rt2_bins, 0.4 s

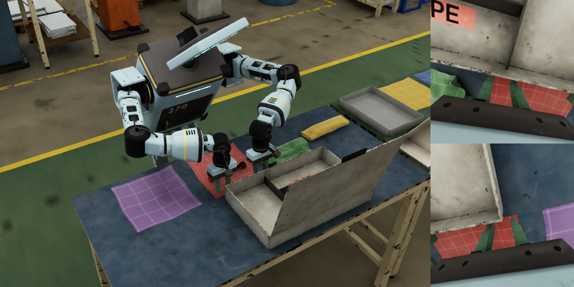R 556 -86 41, 7 0 -100, 0 -100 0, 35. L 559 96 40, 7 1 -100, -1 -100 -1, 34. Base. Camera 1678 -792 1272, -68 41 -61, 52 85 -1

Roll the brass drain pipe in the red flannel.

0 129 127 117 128 128 128 174 129 125 117 128 128 128 177 128 128 128
